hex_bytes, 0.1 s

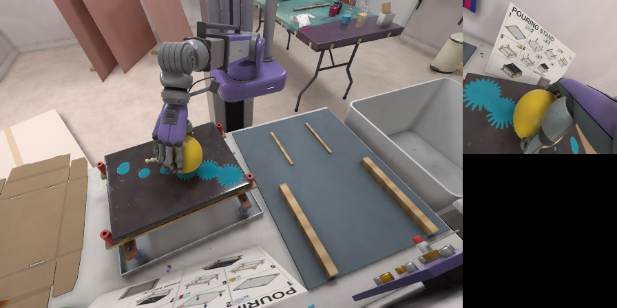R -135 430 362, 0 100 0, -19 0 -98, 88, tips 15 -5 122, 21 99 120, 4 98 122, -13 97 119, -28 94 102. Base. Camera 639, -2 76 64, 100 3 0

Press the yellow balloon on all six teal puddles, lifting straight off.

73E8277DF800800800354800800800800800800800800800800800800800800800800800800
